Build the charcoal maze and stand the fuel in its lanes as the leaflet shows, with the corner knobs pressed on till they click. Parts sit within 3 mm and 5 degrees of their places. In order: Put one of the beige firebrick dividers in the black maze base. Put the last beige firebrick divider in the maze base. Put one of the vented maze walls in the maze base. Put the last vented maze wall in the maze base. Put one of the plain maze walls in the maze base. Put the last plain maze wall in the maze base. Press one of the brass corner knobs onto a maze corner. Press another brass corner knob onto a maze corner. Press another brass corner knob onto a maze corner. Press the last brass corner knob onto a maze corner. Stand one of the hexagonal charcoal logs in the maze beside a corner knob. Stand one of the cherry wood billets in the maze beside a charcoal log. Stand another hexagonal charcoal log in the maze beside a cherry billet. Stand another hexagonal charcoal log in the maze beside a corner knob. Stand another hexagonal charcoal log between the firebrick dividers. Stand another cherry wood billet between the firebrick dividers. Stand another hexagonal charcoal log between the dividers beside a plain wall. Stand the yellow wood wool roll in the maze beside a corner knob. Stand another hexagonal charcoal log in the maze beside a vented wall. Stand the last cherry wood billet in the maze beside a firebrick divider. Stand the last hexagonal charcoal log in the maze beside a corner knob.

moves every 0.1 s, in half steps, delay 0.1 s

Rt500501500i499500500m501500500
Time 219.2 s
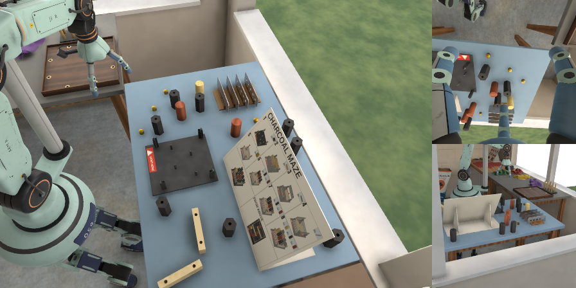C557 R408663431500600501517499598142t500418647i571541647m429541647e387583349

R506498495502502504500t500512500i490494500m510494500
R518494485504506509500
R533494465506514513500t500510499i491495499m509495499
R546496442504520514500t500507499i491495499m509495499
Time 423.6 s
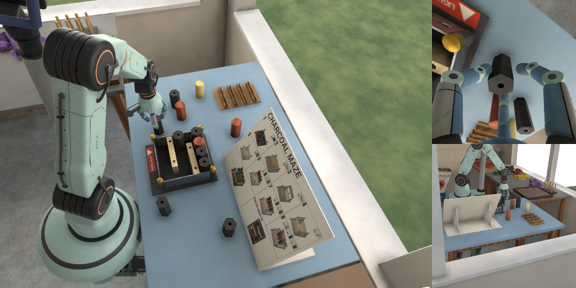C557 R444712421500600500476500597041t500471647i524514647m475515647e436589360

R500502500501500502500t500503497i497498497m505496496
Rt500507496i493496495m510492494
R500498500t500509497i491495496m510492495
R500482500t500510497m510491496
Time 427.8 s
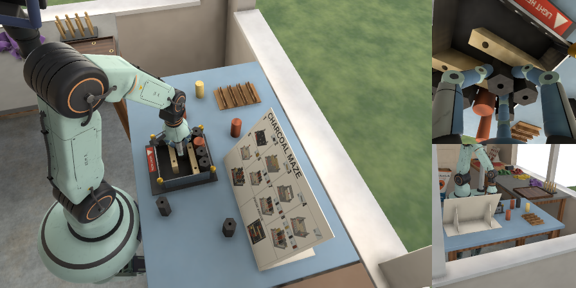C557 R470711389501600499477501597036t500472646i520511645m476513646e437584341

Rt500497500i503502500m497502500
Rt500496500i504502500m496502500
Ri503502500
Rt500499500i504503501
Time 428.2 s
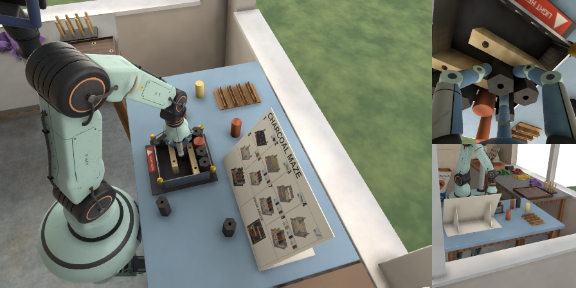C557 R470711389501600499477501597043t500468647i522513645m474515646e438584342

Ri504503501m499501500
R500498500i504502501
R500482500i503502501
R501462502t500498500i503502501m499501500
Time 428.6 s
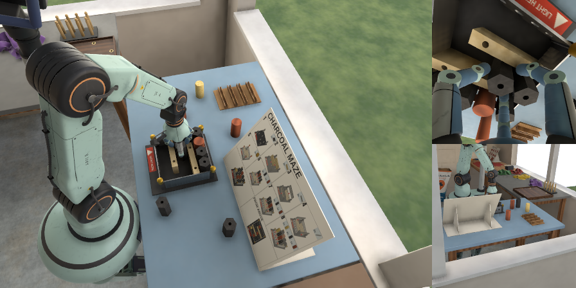C557 R470711389501600499477501597048t500467647i526516646m472516646e438584342

R506444504
R518434510500498500500t500499500
R546452523500496500500
R575480539501496502500i501500500
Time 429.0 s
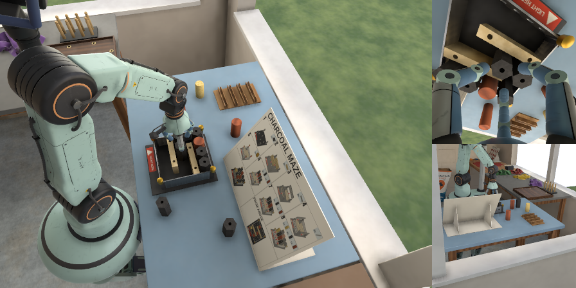C557 R472700390501600499477501597052t500465647i529517647m471517646e433582336

R592496548501494502500
R597502550500494500500
R597504550500494500500
R597504550500494500500
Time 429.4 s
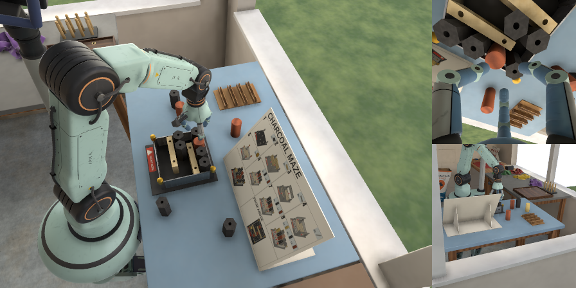C557 R490697400500600500473500596053t500466647i530517647m471517646e443586346

R598504552499494498500
R598504552501494497500
R592504548502494499500
R585506543502494499500
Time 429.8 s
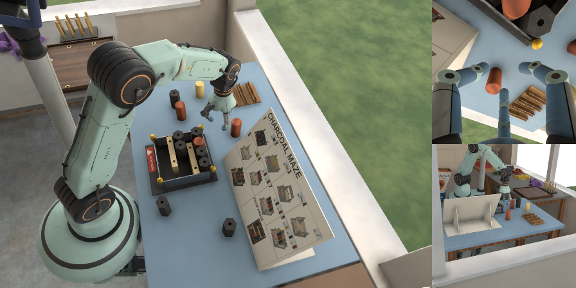C557 R511697411499600499468501595053t500466647i530517647m471517646e456596357

R558518531
R532526516
R511518506
hold
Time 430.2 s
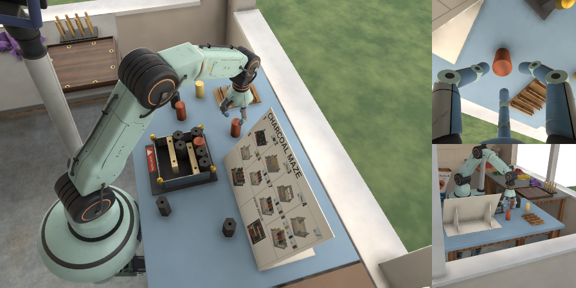C557 R524700418499600500466500594053t500466647i530517647m471517646e465605364

hold
R500500500500498500500
hold
R500500500500500500500
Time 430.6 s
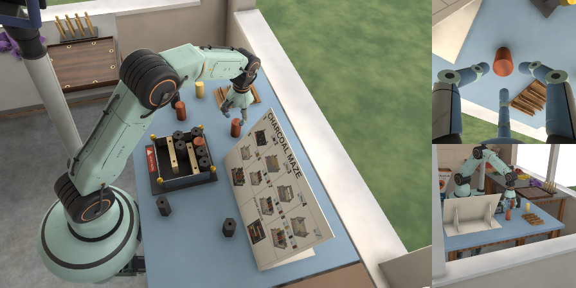C557 R525701418500600500465500594053t500466647i530517647m471517646e466605364

R499502498
R499512498
R500524496
R500536496
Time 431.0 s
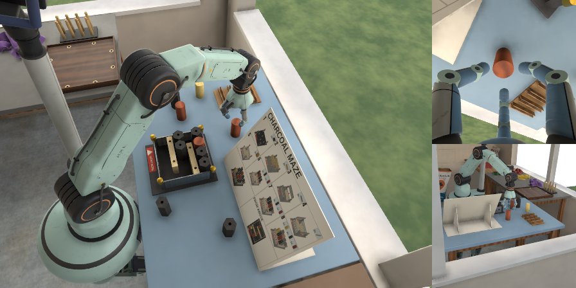C557 R524703417500600500465500594053t500466647i530517647m471517646e466605365

R499542498
R500538500
R500530500501502497500
R500516500
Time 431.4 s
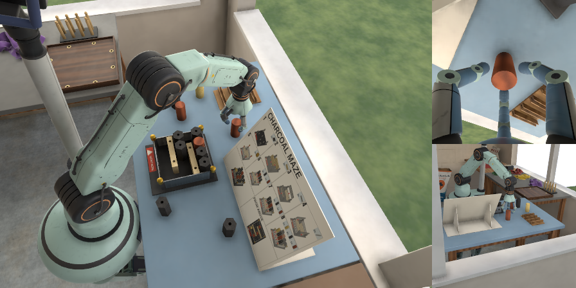C557 R525711417500600500465500594053t500466647i530517647m471517646e468608366

R498504501500500500500
hold
R500500500t500506500i495497500m505497500
Rt500512500i490494500m510494500
Rt500506500i495497500m505497500
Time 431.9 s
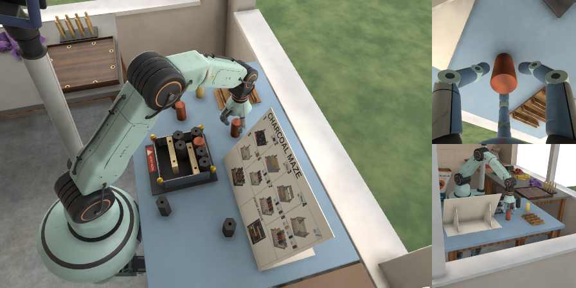C557 R525712417500600500466500594050t500467647i529517647m471517647e468608366

Rt500504499i494497498m506497498
Rt500507497i490495496m510494496
Rt500511496i486492494m513492494
R500498500
